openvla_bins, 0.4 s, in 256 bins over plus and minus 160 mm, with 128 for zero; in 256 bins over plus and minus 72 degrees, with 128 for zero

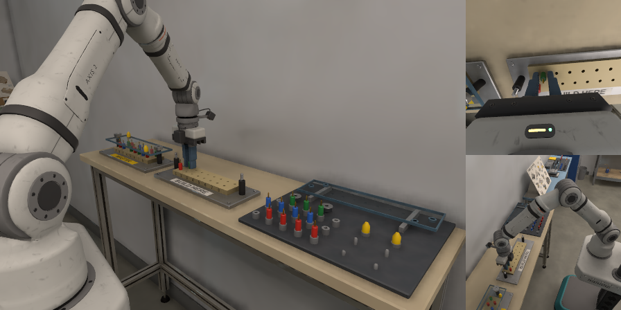R -136 28 1043, 1 96 29, 72 20 -67, 18. Base. Camera 373, -1 -96 -29

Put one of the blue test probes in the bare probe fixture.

130 103 116 128 128 128 41 128 128 128
